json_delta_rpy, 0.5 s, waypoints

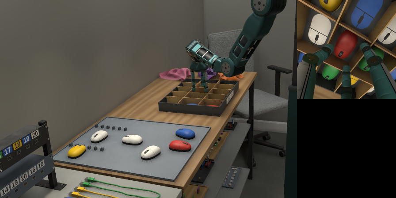R 545 -168 82, 2 -8 -100, -31 95 -8, 63, tips 0 -40 161, 36 21 164, -32 19 164. Base. Camera -640 1422 701, 67 -67 -32, -72 -69 -7

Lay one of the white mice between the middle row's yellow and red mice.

{"arm": {"position": {"x": -0.3, "y": 0.1, "z": 2.7}, "rotation": {"roll": 0.0, "pitch": 0.1, "yaw": 0.0}, "grip": 0.41, "thumb": {"thumb_x": 0.0, "thumb_y": 4.2, "thumb_z": 0.0}, "index": {"index_x": 0.0, "index_y": -0.7, "index_z": 0.0}, "middle": {"middle_x": -2.3, "middle_y": 1.5, "middle_z": 0.0}}, "base": {"forward": 0.1, "left": 0.0, "turn_left": 0.0}}
